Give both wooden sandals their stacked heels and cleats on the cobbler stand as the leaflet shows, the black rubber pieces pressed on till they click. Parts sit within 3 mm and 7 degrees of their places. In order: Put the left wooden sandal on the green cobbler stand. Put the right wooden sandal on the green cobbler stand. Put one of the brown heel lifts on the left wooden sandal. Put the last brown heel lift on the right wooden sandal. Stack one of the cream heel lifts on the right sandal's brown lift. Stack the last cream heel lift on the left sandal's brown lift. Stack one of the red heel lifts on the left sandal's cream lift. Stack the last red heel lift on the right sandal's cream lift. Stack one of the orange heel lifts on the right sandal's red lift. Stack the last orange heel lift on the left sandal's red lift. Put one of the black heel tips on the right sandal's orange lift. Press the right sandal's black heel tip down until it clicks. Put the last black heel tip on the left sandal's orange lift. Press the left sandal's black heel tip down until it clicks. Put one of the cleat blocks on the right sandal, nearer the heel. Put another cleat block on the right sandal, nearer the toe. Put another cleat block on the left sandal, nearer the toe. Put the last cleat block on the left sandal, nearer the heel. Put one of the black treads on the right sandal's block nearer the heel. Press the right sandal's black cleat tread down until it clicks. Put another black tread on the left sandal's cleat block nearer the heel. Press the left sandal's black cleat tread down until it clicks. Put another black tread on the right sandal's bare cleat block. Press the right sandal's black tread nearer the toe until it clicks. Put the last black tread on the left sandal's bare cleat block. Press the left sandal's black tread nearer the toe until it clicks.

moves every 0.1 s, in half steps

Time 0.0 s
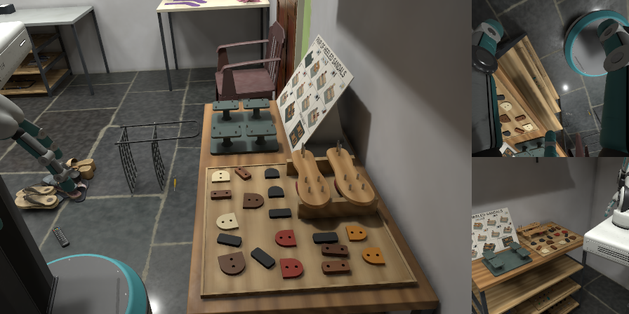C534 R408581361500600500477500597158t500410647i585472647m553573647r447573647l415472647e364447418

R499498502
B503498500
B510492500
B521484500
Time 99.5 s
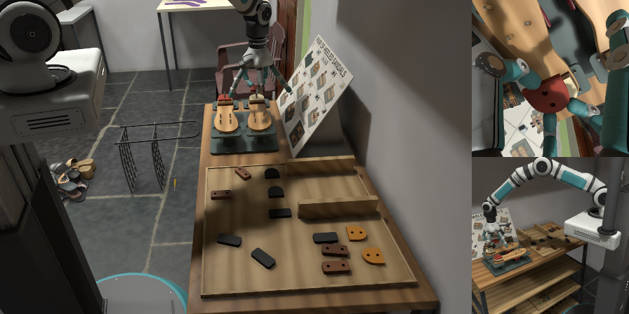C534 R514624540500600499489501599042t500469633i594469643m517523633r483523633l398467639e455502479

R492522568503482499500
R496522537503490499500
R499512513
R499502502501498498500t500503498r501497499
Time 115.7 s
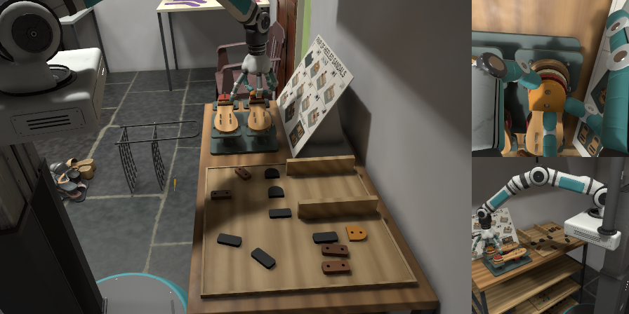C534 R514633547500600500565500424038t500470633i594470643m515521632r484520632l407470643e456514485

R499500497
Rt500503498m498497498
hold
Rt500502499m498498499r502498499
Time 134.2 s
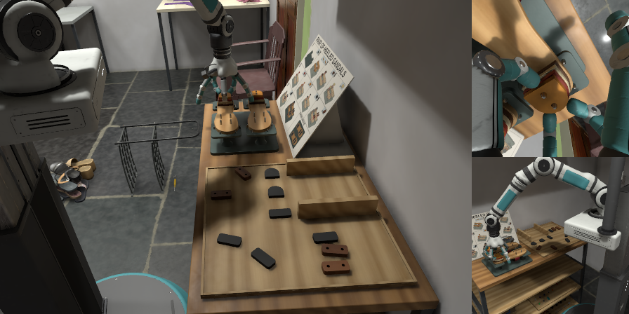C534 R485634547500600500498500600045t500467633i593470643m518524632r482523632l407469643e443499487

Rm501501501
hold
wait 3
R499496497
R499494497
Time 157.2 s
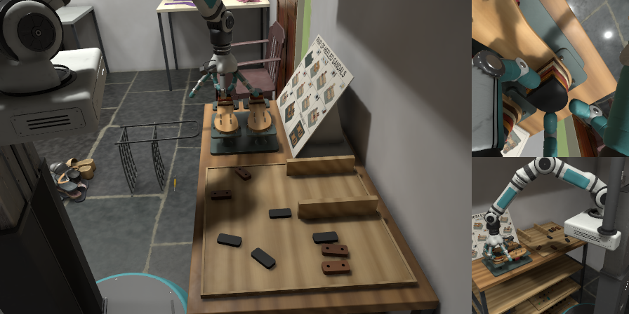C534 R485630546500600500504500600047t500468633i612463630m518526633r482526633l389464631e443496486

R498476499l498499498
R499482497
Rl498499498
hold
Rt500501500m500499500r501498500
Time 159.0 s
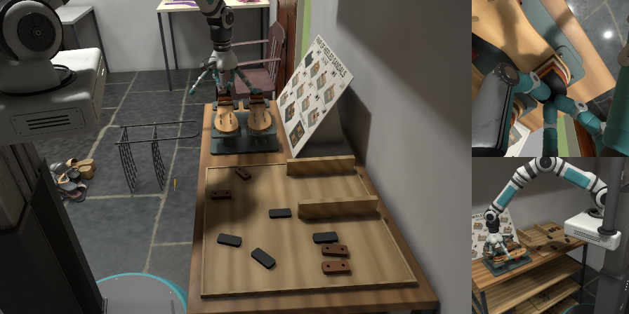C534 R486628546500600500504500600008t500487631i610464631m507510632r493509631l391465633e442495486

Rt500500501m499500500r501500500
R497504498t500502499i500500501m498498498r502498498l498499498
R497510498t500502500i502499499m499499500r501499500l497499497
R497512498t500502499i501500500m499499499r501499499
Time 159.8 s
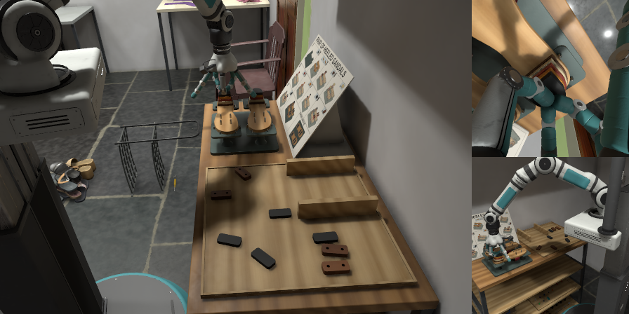C534 R485630547500600501504499600000t500493628i605466636m507505628r494504628l398467638e443497487

R498526492i494502504
Rt500500501i497501502l501500501
R497526489r503500501
Ri502499498
hold
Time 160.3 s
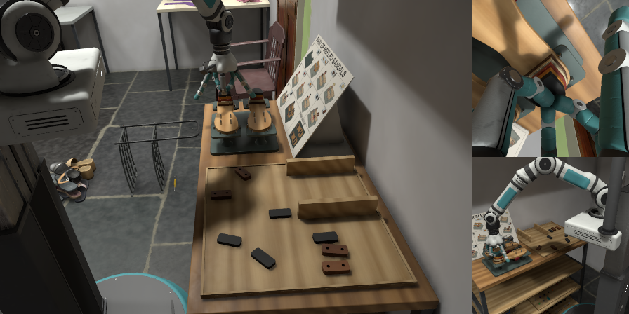C534 R485630548500600501504499600000t500493627i596469642m507505628r494504628l400467640e443497487

R497524489l501500500
R497514489t500501501
R497502489497500501500l502501501
R497480489l505502503
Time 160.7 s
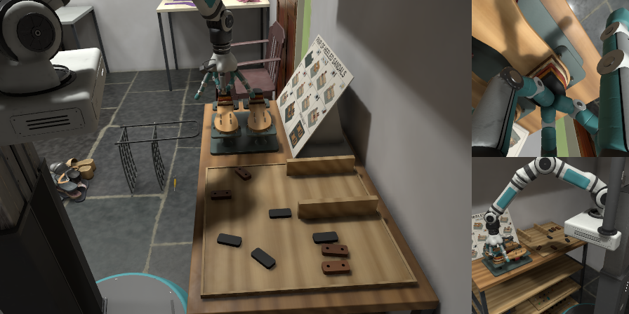C534 R485630547500600500504500600000t500493629i595469643m507506629r493505629l402468640e442497487

R498462492l505502503
R499454497t500496504i518494486m500503503r500504503l485495488
R498464496i519494484
R498480496t500497503i516495487
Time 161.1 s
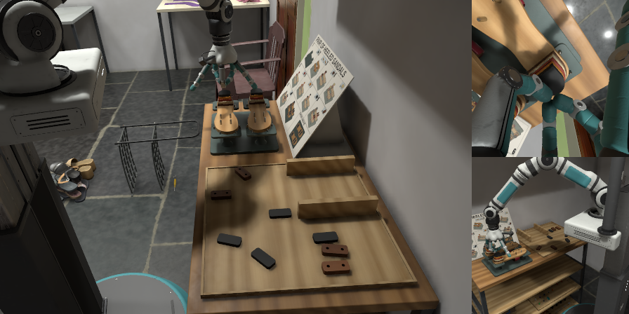C534 R485623546500600500504500600004t500490632i606465635m507508632r493507632l393465634e441492484

hold
hold
Ri501500499
Rr500501500
Rt500490507m505508507r495508507
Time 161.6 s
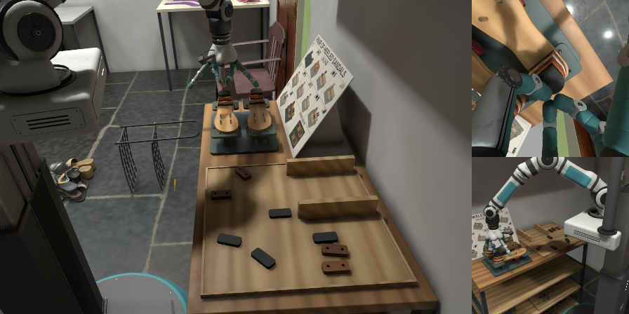C534 R485622546500600500504500600007t500489633i612463629m507509633r493509633l388463629e441491484

R498498499t500469516m518526516r484523514
Rt500444517m532545517r465549517
Rt500440508m535549508r462553508
Rt500453498m529541498r471541499
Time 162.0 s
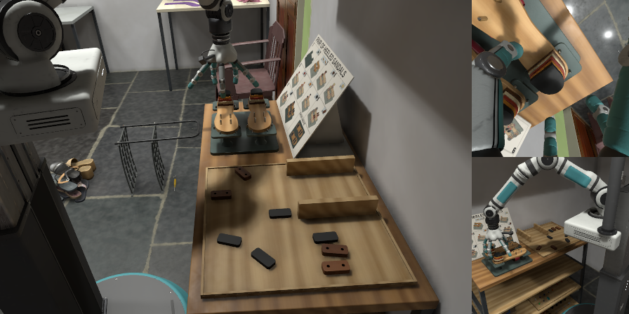C534 R485622547500600500504500600126t500428651i613463629m541556651r457558651l388463629e441491484

Rt500474495m517524495r484522495
hold
Rt500495498m503504498
Rt500498499
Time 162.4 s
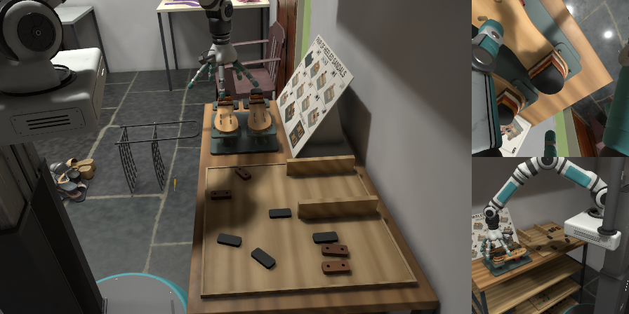C534 R485622547500600500504500600158t500410646i613463629m552572647r447573647l388463629e441491484

Rt500499500
hold
R499494497t500501500
R499488497t500501500
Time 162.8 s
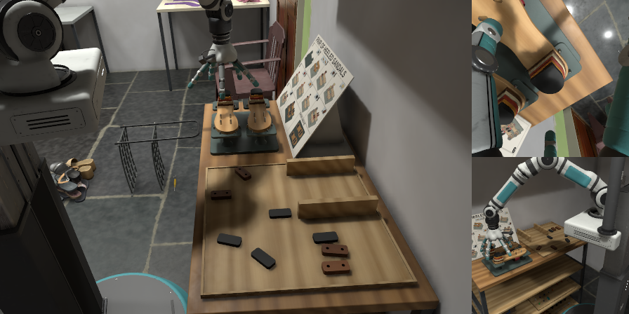C534 R485621547500600500504500600158t500410647i613463629m553573647r447573647l388463629e441491484

R498482496
R498478496
R499478497
R499478497
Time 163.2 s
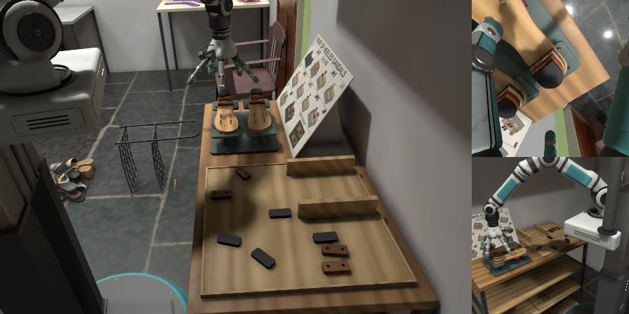C534 R485618546500600500504500600158t500410646i613463629m553573646r447573647l388463629e440489483

R501482491500502500500
R501484482500504500500
R502488473500508500500
R502490469500510500500t500502500m499498500r501498499
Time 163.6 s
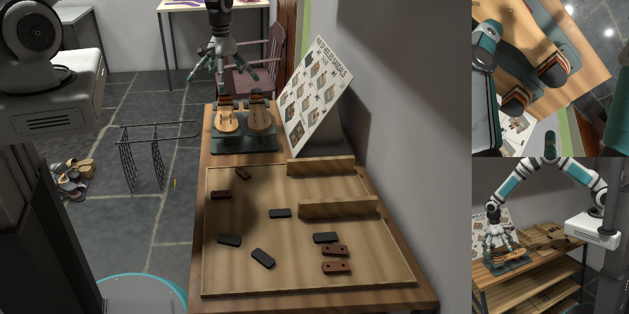C534 R486615543500600500509500600158t500410646i613463629m553573647r447573647l388463629e439486481

R504494463500510500500t500506500m497495500r503496499
R507494457500512500500t500509500m495493500r505493499
R506496450500516500500t500510500m494492500r506493500
R508498447500516500500t500510500m494492500r506492500
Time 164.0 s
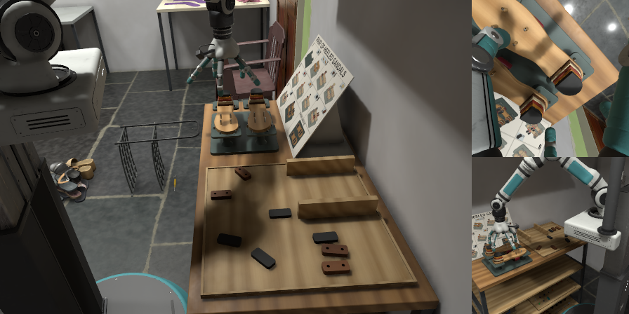C534 R487614533500600500518500598142t500421647i613463629m546564647r453565647l388463629e440482476

R508498444500516500500t500507500m494492500r506492500
R508500444500518500500t500506500m494491500r506491500
R508502444500518500500t500505500m493491500r507491500
R509504442498518499500t500506500m493491500r507491500
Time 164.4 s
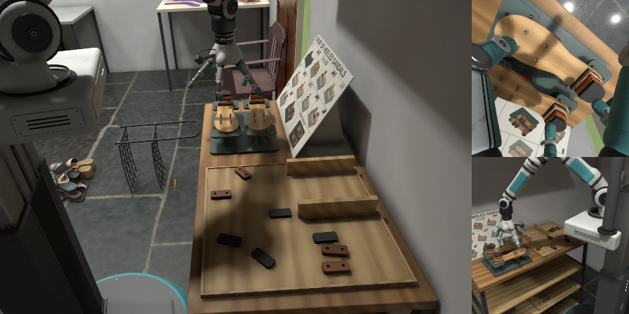C534 R489615523500600500529500596122t500429647i613463629m540555647r460555647l388463629e441478471

R509504442498516499500t500507500m493491500r507491500
R508504444500516500500t500508500m493491500r507490500
R508506444500518500500t500508500m493491500r507490500
R508506444500518500500t500508500m493490500r507490500
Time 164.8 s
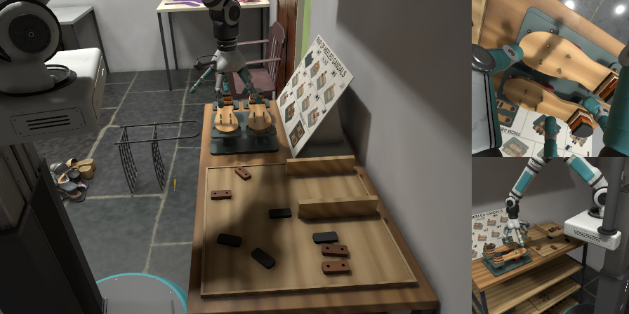C534 R491616510500600500543500590095t500439647i613463629m531543647r469543647l388463629e443476466

R508508444500516500500t500508500m493490500r507490500
R508510444500516500500t500508500m493490500r507491500
R508510444500518500500t500509500m493490500r507490500
R508510444500518500500t500510500m493490500r507491500
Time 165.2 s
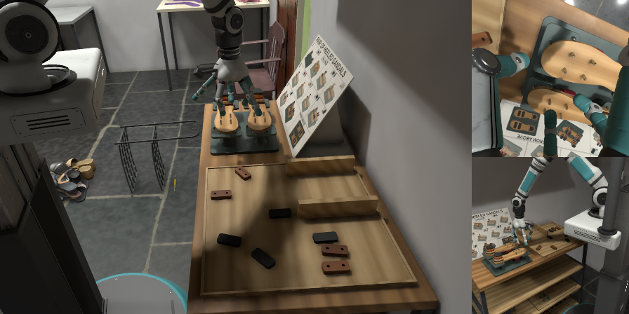C534 R493619499500600500554500584069t500450647i613463629m522531647r477531647l388463629e445474461

R509512445498516499500t500511500m493490500r507490500
R507514446498516499500t500511500m497495500r503495500
R508516447500516500500t500511500m497496500r503495500
R507516446500516500500t500511500
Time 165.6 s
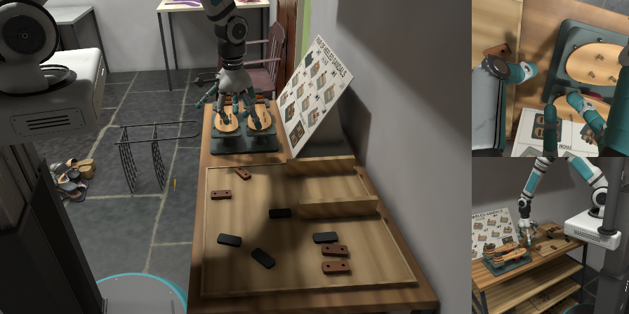C534 R495622487500600500564500577048t500463647i613463629m517524647r482524647l388463629e448474457

R508516447500516500500t500508500r501499500
R507518449500516500500t500506498i499500501m496494498r504494498l501501501
R507522449500516500500t500502500i500500499m500499500r501499500l499500500
R507524449500516500500t500501500i500500499m500499500r501499500
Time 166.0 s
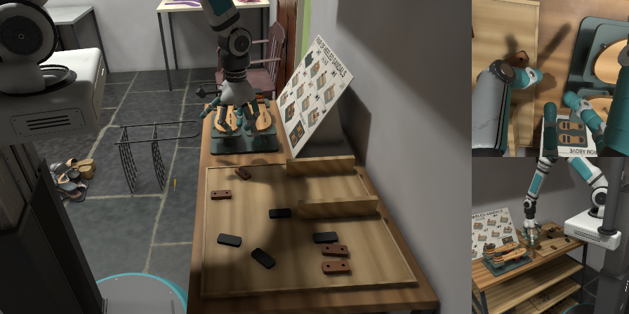C534 R497627477499600500573500569038t500470646i612464630m515521646r485521646l387464629e452475453

R506524450498516499500t500506498i498501502m497497498r503497498l502501502
R506526450499516497500t500502500i501500499m501502500r499501500l501500500
R505530452500514500500l500499500
R505534456500512500500m502503501l498499499
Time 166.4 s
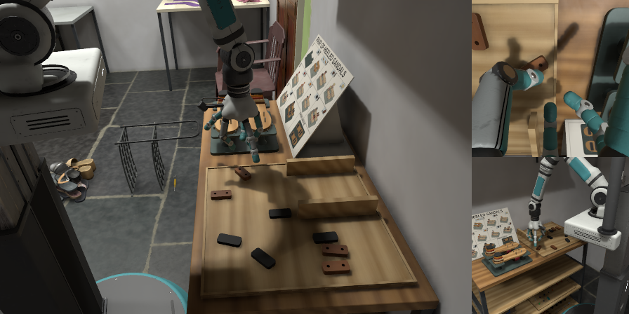C534 R498634467499600500580500560038t500473646i612464629m516522646r484521646l387463629e457478449

R505536464500510500500
R504536470500510500500
R503532479
R500530484499504497500
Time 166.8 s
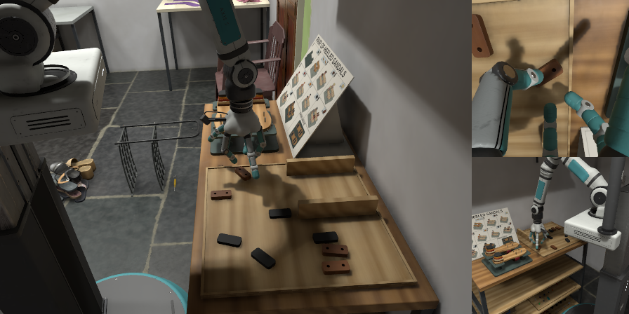C534 R499641461500600500583500556039t500472646i612464629m516522646r484522646l389464630e462484447

R500526488
R500520493500502500500
R499514495
R499510497
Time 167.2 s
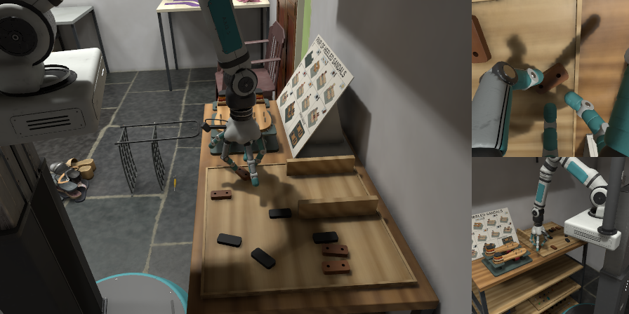C534 R499645460500600500584500555039t500472646i612464629m516522646r484522646l389464631e465487448

R499506497
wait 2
R498498499
R498500499
R498512499
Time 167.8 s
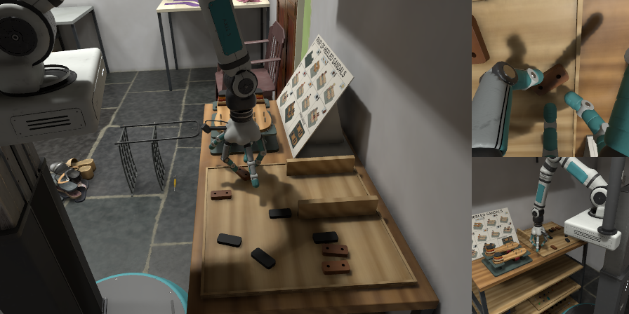C534 R499646460500600500584500555039t500472646i612464629m516522646r484522646l389464631e466488448

R499526497500502500500t500501500m499499500r501499500
R499528497t500505500m497496500r503497500
R498522499
R498510499t500505500m497496500r503496500
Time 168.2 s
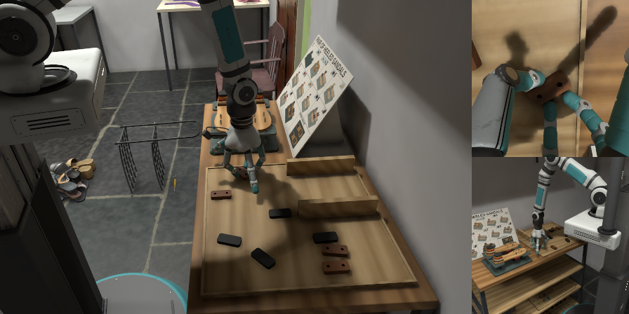C534 R499652460500600500584501554032t500476646i612464629m514520647r486520646l389464631e468493449

Rt500505500m497496500r503496500
Rt500505500m497496500r502496500
Rt500501500m500499500r500499500
Rt500504498i500500501m498497498r502497498l500500499
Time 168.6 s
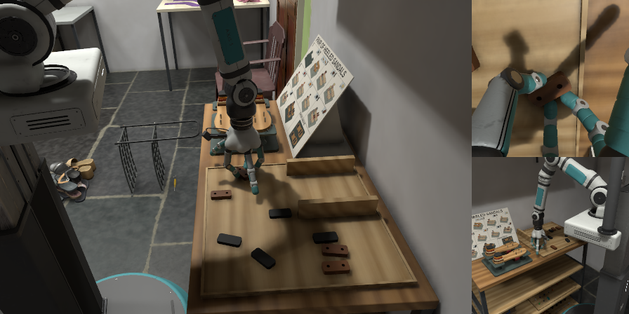C534 R499652460500600500584500554027t500478647i613464629m512518647r487518647l389464631e469493449

R499498497t500507496i497501503m497495497r503495497l503501503
R499490497i494502505m497495497l506502505
R499482497t500508496i494502505m497494497r503494497l506502505
R498474499t500507497i494502505l506502505
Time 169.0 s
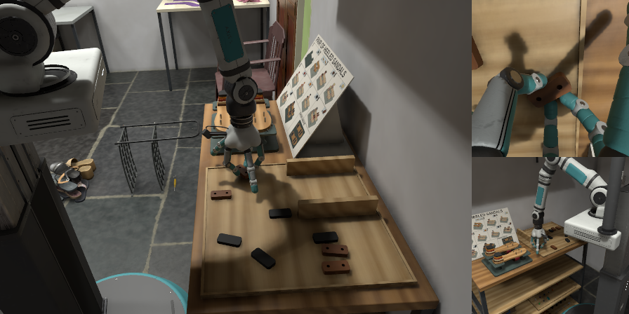C534 R499650460500600500584500554025t500479647i607465634m511517646r489517646l395466636e468492449

R498470499i494502505r502495498l506502505
R498480499i494502505
Ri494502504l502501502
R499498497i494502504m499494498
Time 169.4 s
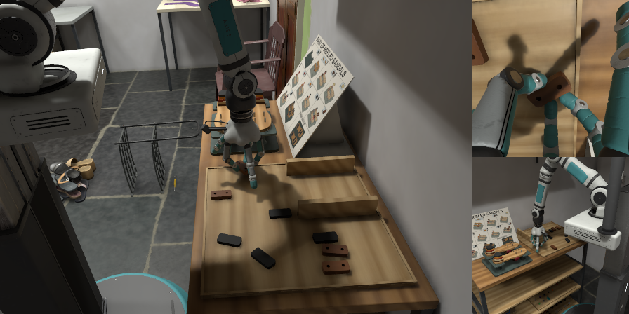C534 R499647460500600500584500554025t500479647i600468639m511517646r489517646l400467640e466489448

Ri493502504
R499494497i493502504r501495498
R499482502500498500500i494502504
R501464510501494498500i495502503
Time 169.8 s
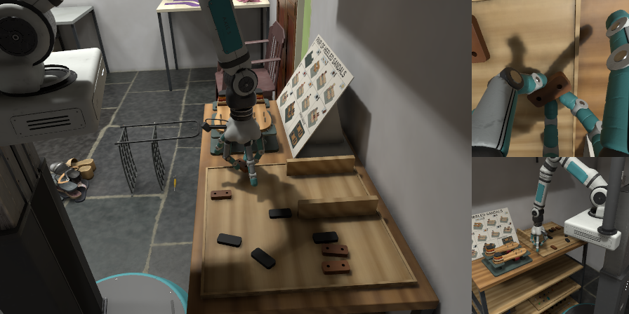C534 R499645461500600500584500555025t500479647i593470644m511516646r489517646l402468641e465488448

R507444532501482498500
R512432558500470500500i499500500
R520436584500458500500
R524448600500448500500i499500500r500494498
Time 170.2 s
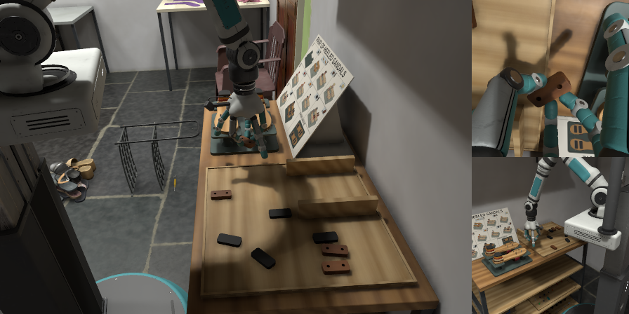C534 R503632475501600500567500574025t500479647i591470644m511516646r489517646l402468641e458481452

R527460607501444503500
R528468610501442503500
R527478611500442500500
R525486610501442498500
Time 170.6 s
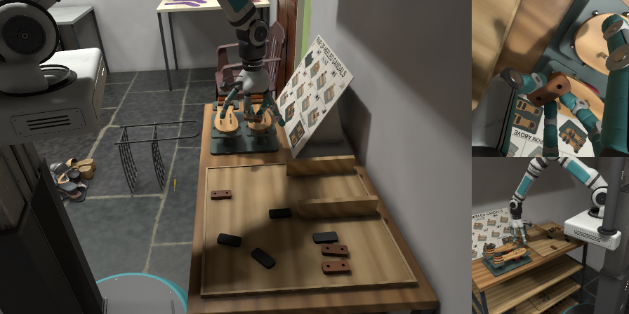C534 R509626499500600499530501595025t500479647i590471645m511517646r488516646l402468641e455484461

R524496605503446499500t500508496i499500500m500494498
R522504592503452499500
R515512565502466501500
R508516537500480500500
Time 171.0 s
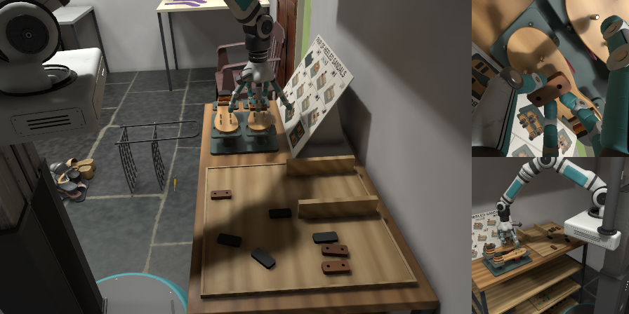C534 R513627516499600499501501600025t500479647i589471645m511517646r488516646l402468641e457493470

R502512515501490498500
hold
hold
Rm501493498r499495499
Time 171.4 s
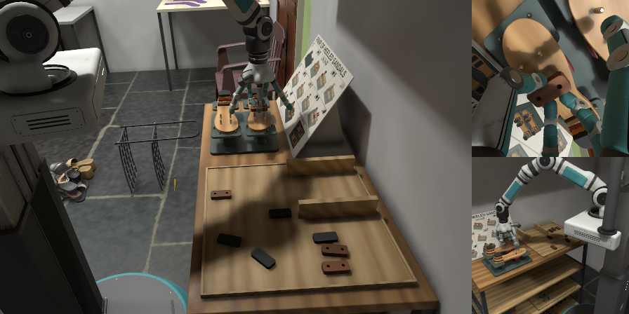C534 R514629518500600500497500600025t500479647i589471645m511517646r488516646l402468641e457495472

R499500497
R499504497
R500510496502502501500
R500514496
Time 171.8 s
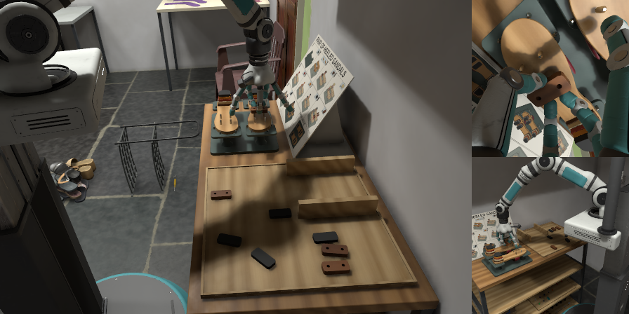C534 R514631518500600500498500600025t500479647i589471645m512516647r488517646l402468641e458496472

R499514497
hold
R497500498
hold
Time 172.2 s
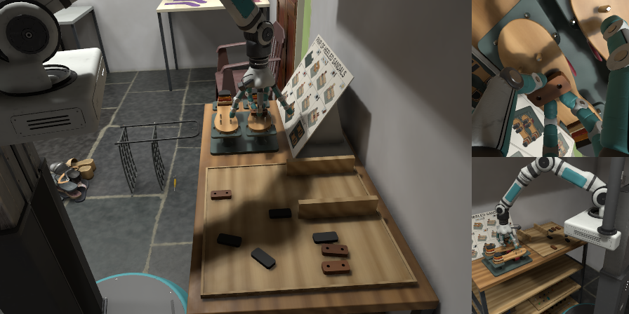C534 R514633518500600500498500600025t500479647i589471645m512516647r488517647l402468641e458497472

hold
R499508497
R499516497t500506497m500495498r499496499l499500499
Rt500502499m500498499r500499499
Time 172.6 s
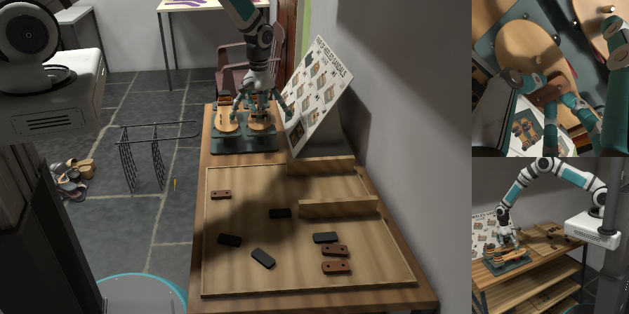C534 R514635518499600500498500600025t500479647i589471645m512516647r488517647l403469642e459499473

Rt500499500m501500500r500501500l499500500
Rm501501500r499501500
R499498497t500499500
Rm501501500r498501500
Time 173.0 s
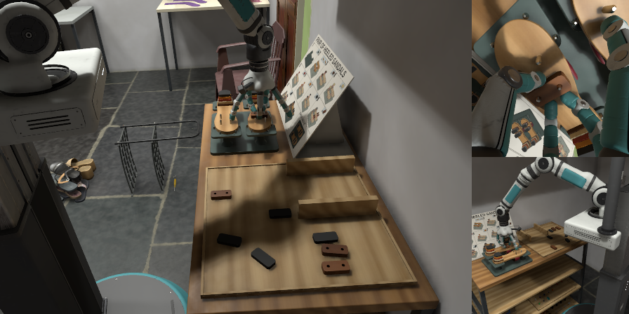C534 R514635518500600500498500600028t500477647i589471645m513518647r488518647l402468641e459499473

Rt500497500i502500499m502503500r498502500
Rt500496500m503503500r497503500
Rt500497500i505498497l497499498
Rt500499500i513495492l491497494
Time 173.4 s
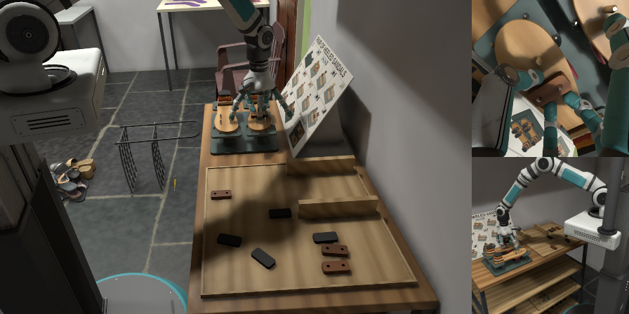C534 R514635518500600500498500600036t500473647i592470643m515521647r485521647l400468640e459499473

Ri514495492l491497493
Ri516495490
Ri511497492l496499497
Ri507498494l496499497
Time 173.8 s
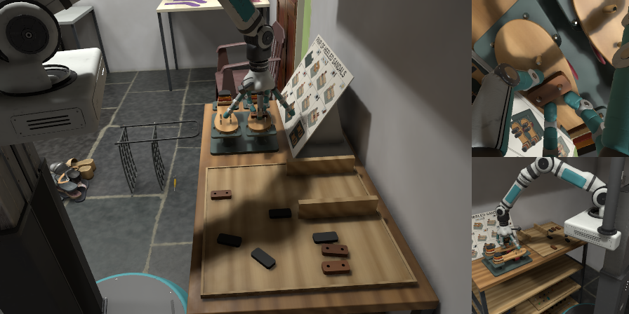C534 R514635518500600500498500600036t500473647i610464632m515521647r485521647l394466635e459499473

Ri503499497
R498494496i502499498l496498496
R497482493
R494468487i504499496m501501500r499501500
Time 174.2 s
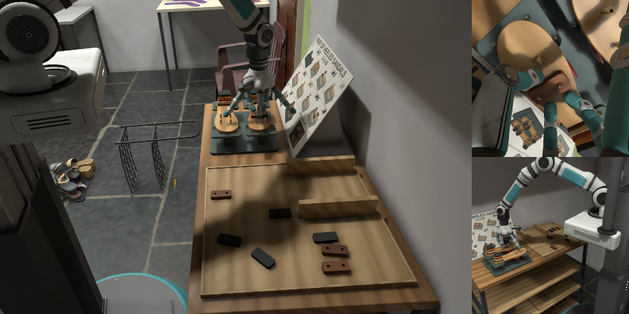C534 R514633517500600500498500600036t500473647i609464633m515521647r485521647l391465633e458498472

R484462460t500499500l496499496
R474464431
R465474402i503499498
R458486387
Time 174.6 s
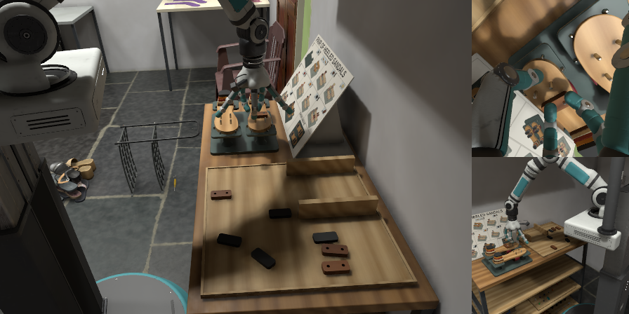C534 R508627501500600501498499600039t500473647i611464631m516522647r484522647l391465633e455486465

R457498381i503499497
R457504381
R455510380498498499500
R455514380
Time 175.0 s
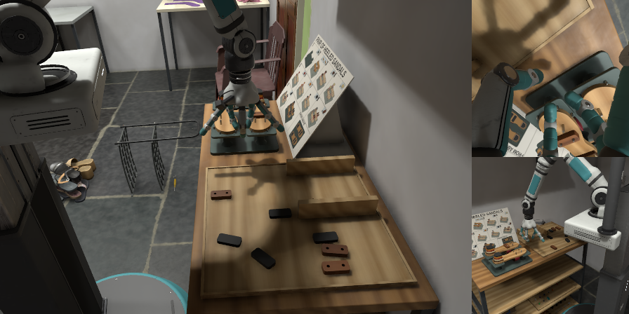C534 R498628476500600501497499600039t500472647i613463629m516522647r484522647l391465633e454477454

R456518383
R457524384
R459532385
R459538389
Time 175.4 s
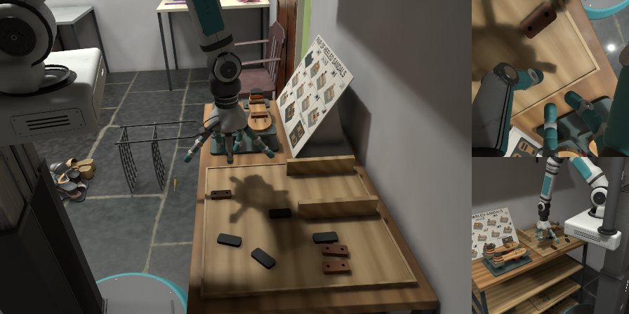C534 R489635452500600501497499600039t500472647i613463629m516522647r484522647l391465633e456475443

R463544401
R469550419
R480546448
R488536474
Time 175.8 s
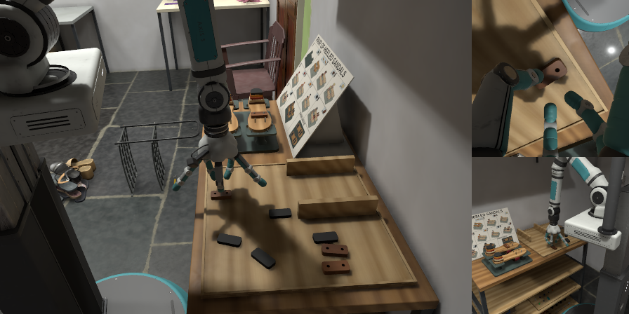C534 R484645438500600500497500600039t500472647i613463629m516522647r484522647l391465633e464481434

R496520491
R498506496
hold
hold
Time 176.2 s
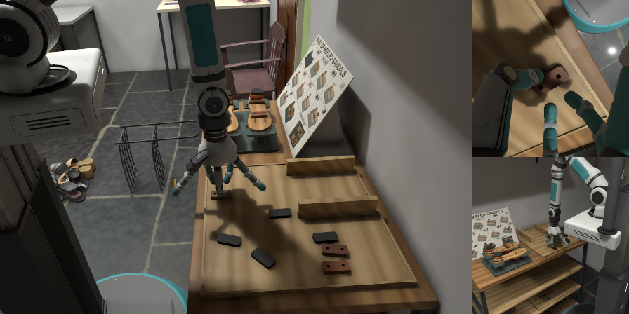C534 R483646437500600500497500600039t500472647i613463629m516522647r484522647l391465633e466483434

R498512499
R498526499t500503500m498498500r501498500
R499530497t500506500m496495500r503496500
R499522497t500506500r503496500
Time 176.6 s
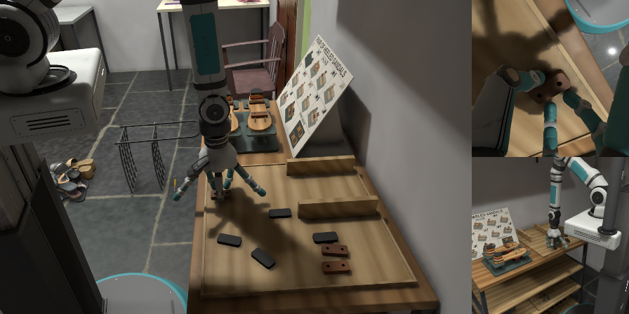C534 R483651437500600500497500600034t500475647i613463629m515520647r485521647l391465633e469487434

R498512499t500507500m496495500r503496500
Rt500506500m496495500r503496500
R498498499t500502499m499498499r501499500
Rt500505497i499500501m498496497r502497498l497499497
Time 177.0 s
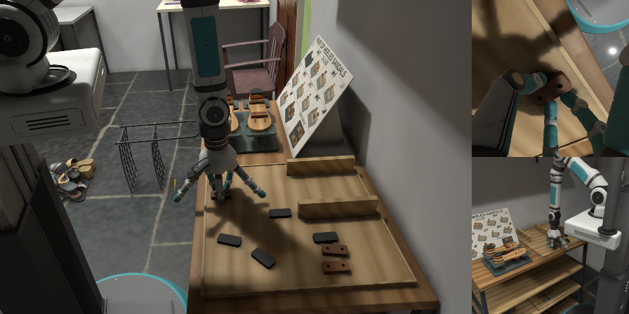C534 R483652437500600500497500600027t500479648i613463629m512517648r487518648l391465633e469489435

Rt500509495i494502505m496494496r504494496l501500500
Rl504501503
R499490497t500508496i494502505r502495497l505502504
R499480497i494502505m498493497l504501503
